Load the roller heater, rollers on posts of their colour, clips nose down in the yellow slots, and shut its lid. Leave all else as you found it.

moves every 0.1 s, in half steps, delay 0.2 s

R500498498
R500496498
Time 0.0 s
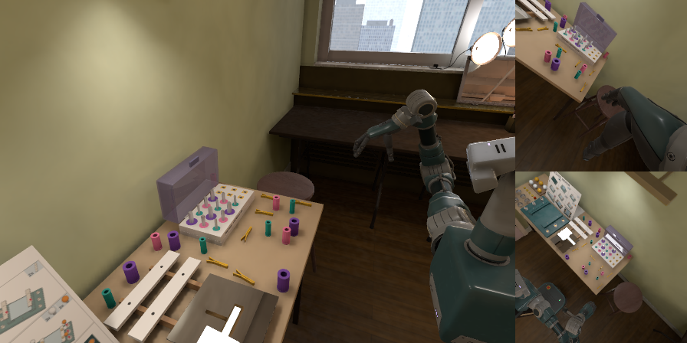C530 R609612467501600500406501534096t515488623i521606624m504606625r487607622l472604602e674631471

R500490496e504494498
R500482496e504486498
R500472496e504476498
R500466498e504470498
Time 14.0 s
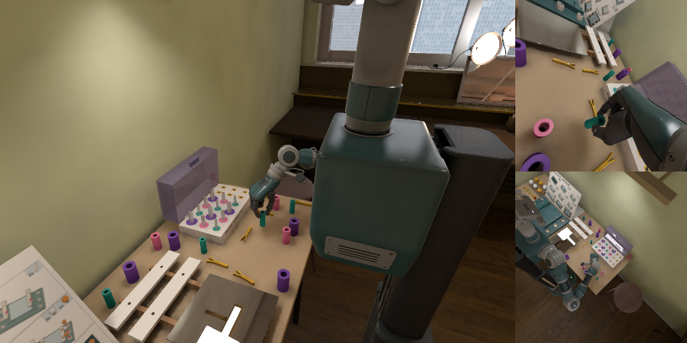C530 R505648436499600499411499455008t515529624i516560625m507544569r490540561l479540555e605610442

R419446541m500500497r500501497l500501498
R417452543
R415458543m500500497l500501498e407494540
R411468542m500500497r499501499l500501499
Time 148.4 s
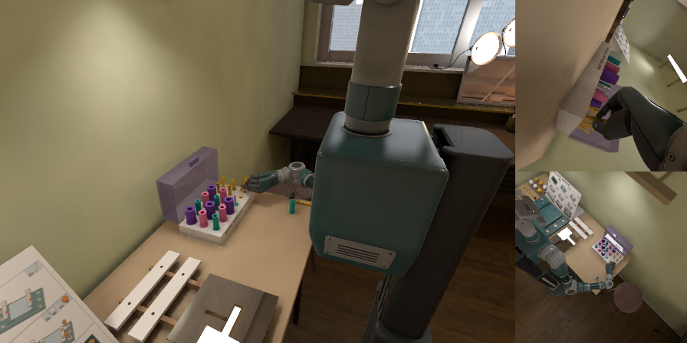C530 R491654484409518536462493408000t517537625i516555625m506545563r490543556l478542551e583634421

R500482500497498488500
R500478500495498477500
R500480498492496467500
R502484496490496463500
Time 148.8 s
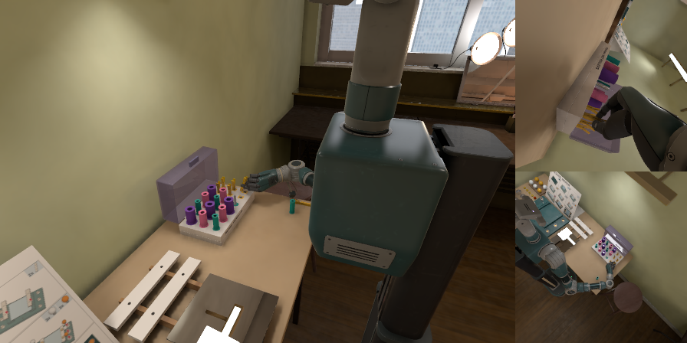C530 R491652484409523535462493408000t517537625i516555626m506545563r490543556l478542551e586632424

R504490496490496463500
R504494498490496465500
R502496498491496471500
R500500498494498481500
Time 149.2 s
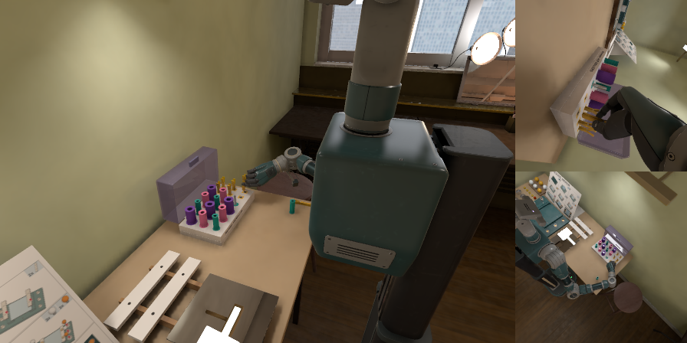C530 R492651484418548530464497407000t517537625i516555626m506545563r490543556l478542551e590626433

hold
Rt499512496
hold
hold
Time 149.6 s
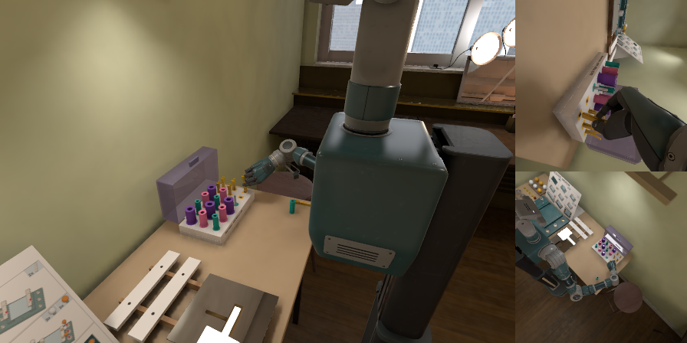C530 R492651484423558527465497407000t517537625i516555626m506545563r490543556l478542551e590623437

hold
R500500498503498508500
R500502498506496517500
R500506496
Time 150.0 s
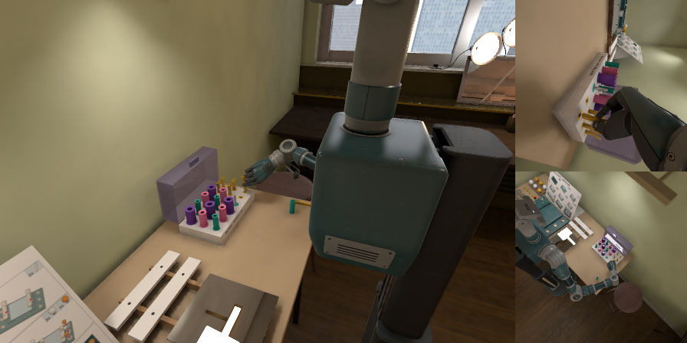C530 R492651484423558527465497406000t516537624i516555626m506545563r490543556l478542551e590624436

R500506498504498504500
R500510498
R502514498
hold
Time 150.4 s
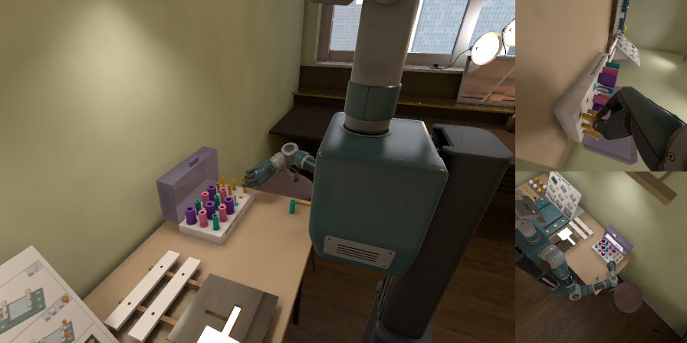C530 R492652484419551527467498406000t516537624i516555626m506545563r490543556l478542551e589625434

R500502498
hold
hold
R502506496t499511496
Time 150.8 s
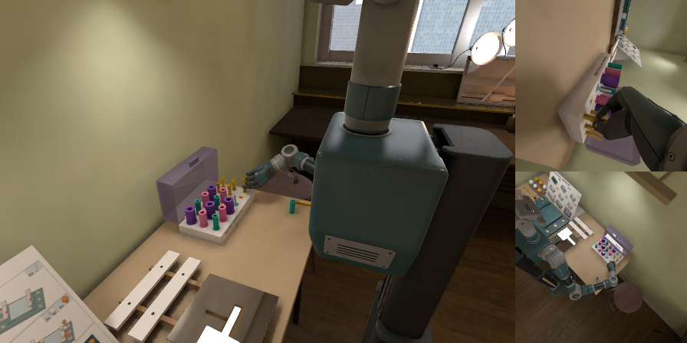C530 R492654484419551527467498406000t516537624i516555626m506545563r490543556l478542551e589626434

R504514496
R504518496
R502516498t499509497i501491497
R500510498t500503499i501497499
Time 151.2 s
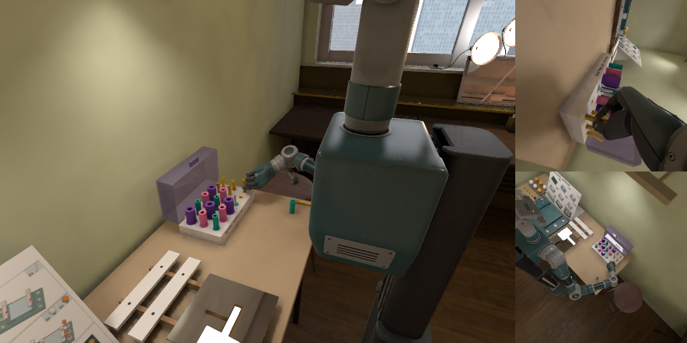C530 R492656484419551527467498406000t516537624i516555626m506545563r490543556l478542551e589626433

R500506498t500499500i500501500
Rt500499500i500501500
Rt500498500i500502500
Rt500498500i500502500
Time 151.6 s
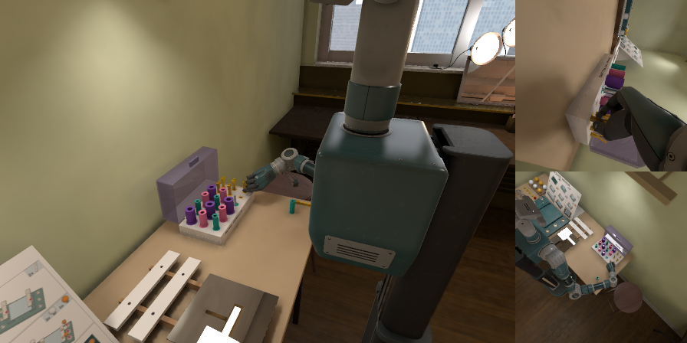C530 R492658484419551527467498406000t516535625i516557626m506545563r490543556l478542551e588627433

Rt500495500i499506500m500500502r500499502l500499501
Rt499497500i499505500m500501504
Rm500500505r500498506l501498505
Rm500499504r500499504
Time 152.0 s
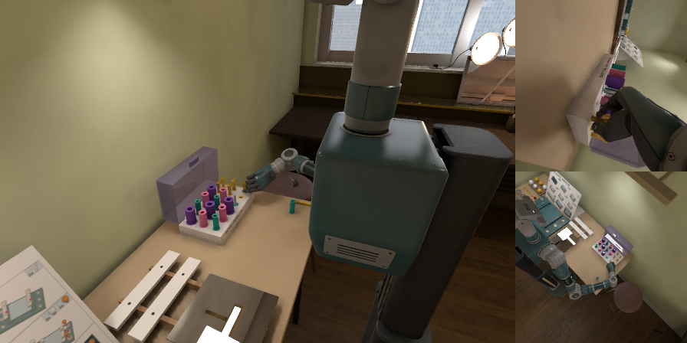C530 R492658484419551527467498406006t516532625i516561626m506545564r490542557l478541551e588627433

Rm500499503l501498504
Rm500498505r500500505l500499504
R509494495l500500504
R523484489498500496500m500499503r500499503
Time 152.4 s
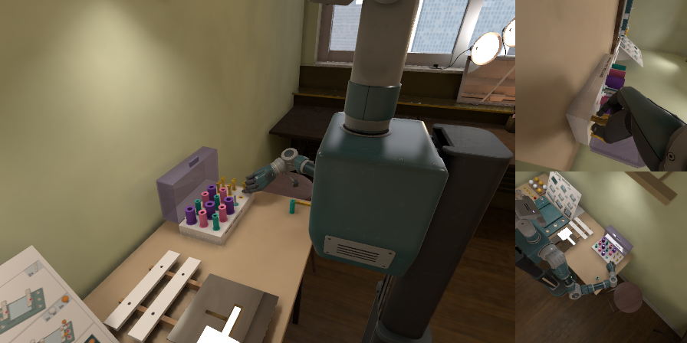C530 R492658484419551527467498406008t515531624i515563626m506544569r490541561l479539556e588626433

R538480484495500487500t500498500i500502500m500501502r500500501e538478506
R544484487491500475500
R545492491488500466500
R545498495486500462500
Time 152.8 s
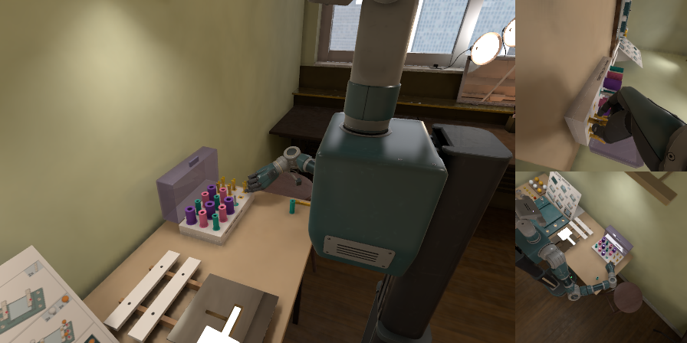C530 R498656482422557526467498406009t515530625i515564626m507543574r490540566l479539560e595623434

R545500495486500462500
R545502495484502462500
R545504495484502462500
R545504497486500462500
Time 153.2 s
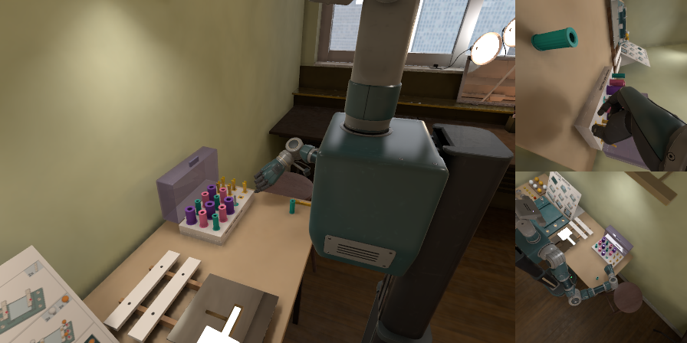C530 R508656481439577520466497406010t515529625i516565626m507544574r490540566l479539560e600615441

R545504497486500462500
R545506497486500460500
R543506497486500460500
R543506497486500462500
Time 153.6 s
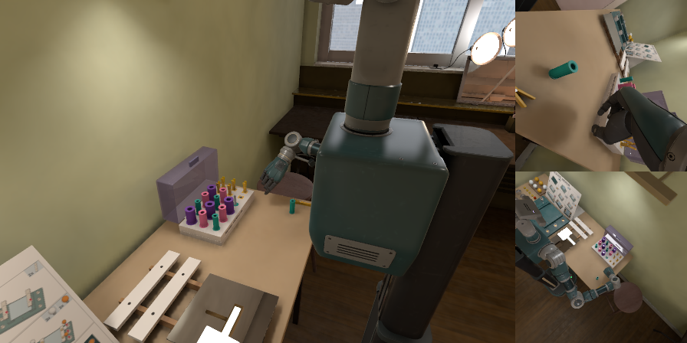C530 R518658480462592511464497407010t515529625i516565626m507544574r490540566l479539560e601607447

R543508497486502462500
R543508497484502462500
R543508497484500462500
R545508495486500462500
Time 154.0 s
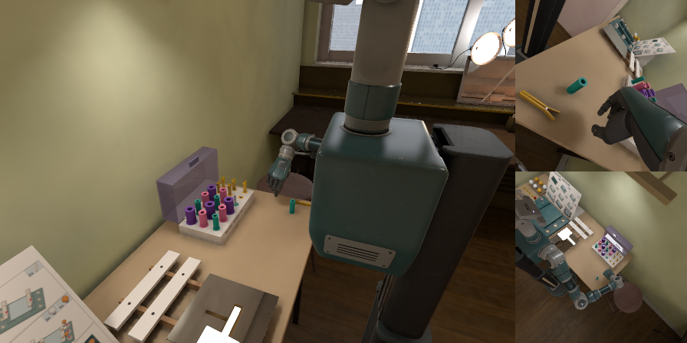C530 R528660480489599502464498407010t515529625i516565626m507544574r490540566l479539560e599601453

R545508495486500462500
R545508493486500460500e477476528
R541510493486500462500e474468531
R543512491486502462500e473472527
